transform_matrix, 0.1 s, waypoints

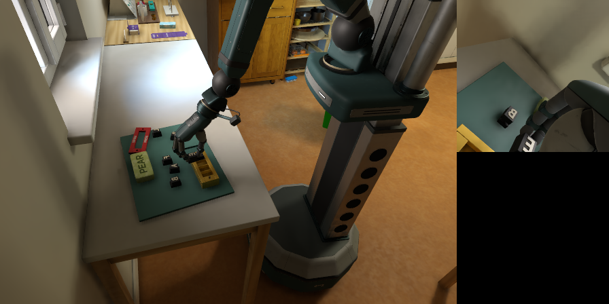R 544 156 887, 0 1 -100, 97 26 1, 20, tips 15 26 124, 21 60 126, 4 61 126. Camera 542 796 1479, -12 -73 -67, -99 14 3
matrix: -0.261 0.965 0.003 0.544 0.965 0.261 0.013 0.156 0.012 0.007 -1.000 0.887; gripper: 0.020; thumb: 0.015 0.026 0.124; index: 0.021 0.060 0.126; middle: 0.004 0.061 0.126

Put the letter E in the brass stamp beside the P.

matrix: -0.257 0.966 -0.004 0.513 0.966 0.257 0.011 0.141 0.012 -0.001 -1.000 0.879; gripper: 0.005; thumb: 0.016 0.040 0.121; index: 0.021 0.051 0.123; middle: 0.004 0.057 0.124
